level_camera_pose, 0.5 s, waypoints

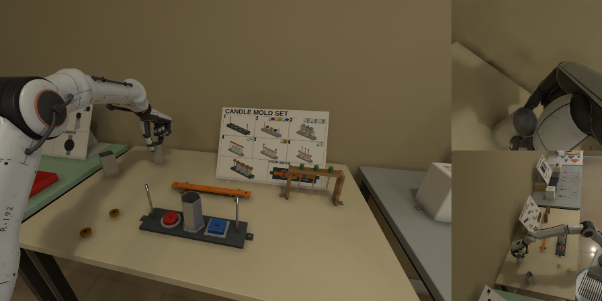R -328 398 881, 0 100 0, 23 0 97, 29, tips 21 31 176, 21 98 178, 9 64 89, -14 60 80, -31 59 72. Base. Camera 495, -1 44 90, 100 2 0
R418600470500600500523500597029t500500500i500500500m500500500r500500500l500500500 B500500500

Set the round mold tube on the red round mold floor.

R424587457500600500522500598014t502524495i504476494r500502499l501500500
